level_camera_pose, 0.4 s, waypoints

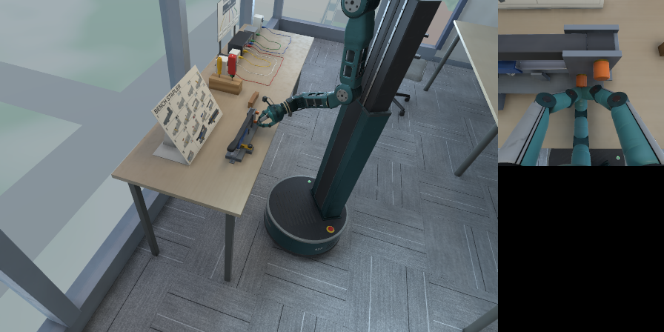R 123 973 1240, -63 75 20, 62 33 71, 0, tips 0 -5 152, 6 4 151, -6 3 153. Base. Camera 1024, 5 72 69, 100 -7 0
R531743560437575520562533571000t500500500i500500500m500500500 B500500500

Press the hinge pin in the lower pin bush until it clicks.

R535741559439577519563532571028t500518487i478487481m525486479
